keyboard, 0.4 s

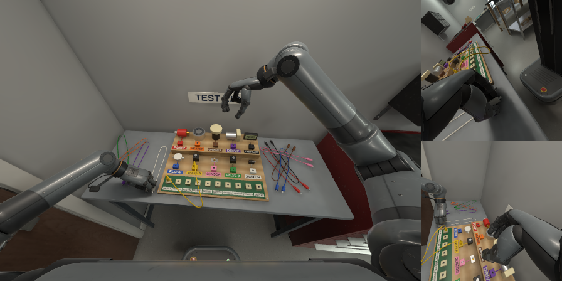R 77 309 413, -24 94 -25, -72 0 70, 36, tips 17 20 124, 26 74 125, 6 73 125, -13 40 67. L -296 623 262, 1 100 0, -100 1 3, 18, tips 16 -29 123, 25 -64 124, 6 -63 124, -13 -40 67. Base. Head 0 49. Camera 642, 0 75 66, 100 0 0

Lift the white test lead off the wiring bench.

R> x1 L> r5 w4
